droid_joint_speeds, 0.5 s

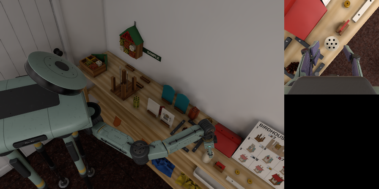R joints 64 99 -82 65 85 -82 28, 846 -365 130, 32 -16 -93, -44 -90 0, 69. Torso joints 612. Base. Camera 202 -696 1187, 30 61 -73, 92 -38 6

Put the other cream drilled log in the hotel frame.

[-0.04, -0.08, -0.03, -0.06, -0.06, 0.06, -0.03, 0.48, 0.000, 0.000, 0.000, 0.000]
